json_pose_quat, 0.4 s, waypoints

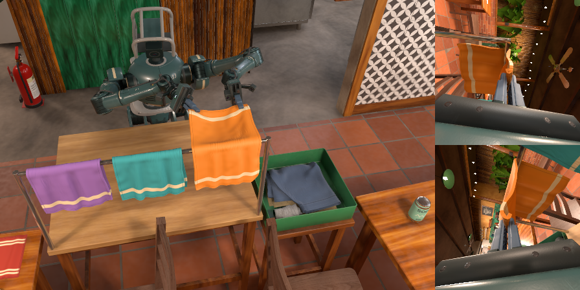R 617 45 1248, 94 34 -5, 12 -45 -88, 4. L 639 222 1244, 99 -12 1, -2 -13 99, 5. Base. Camera 1802 -261 2242, -68 23 -69, 30 95 1
{"right": {"position": [0.617, 0.045, 1.248], "rotation": [0.454, -0.676, 0.260, -0.519], "gripper": 0.004}, "left": {"position": [0.639, 0.222, 1.244], "rotation": [0.498, 0.557, 0.431, 0.506], "gripper": 0.005}, "base": [0.000, 0.000, 0.000]}

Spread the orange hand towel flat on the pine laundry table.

{"right": {"position": [0.607, 0.045, 1.287], "rotation": [0.536, -0.616, 0.355, -0.455], "gripper": 0.000}, "left": {"position": [0.627, 0.226, 1.280], "rotation": [0.534, 0.561, 0.436, 0.459], "gripper": 0.000}}
